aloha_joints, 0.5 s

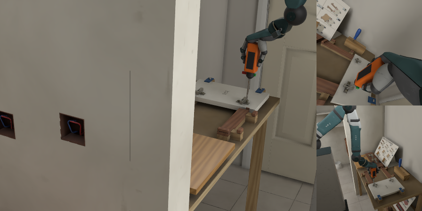R joints 98 46 138 -47 7, 24 -411 201, 6 -11 -99, -23 -97 9, 35, tips 8 19 123, 24 67 125, 8 71 126. Torso joints 922. Base. Camera 1769 135 825, -81 -43 -41, -48 88 2
[1.704, 0.810, 2.417, -0.828, 0.125, 0.36, 0.008, 0.019, 0.123, 0.024, 0.067, 0.125, 0.008, 0.071, 0.126, 0.922, 0.000, 0.000, 0.000]

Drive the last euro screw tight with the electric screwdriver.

[1.707, 0.843, 2.406, -0.846, 0.119, 0.21, 0.018, 0.060, 0.109, 0.021, 0.047, 0.118, 0.006, 0.048, 0.117, 0.921, 0.000, 0.000, 0.000]
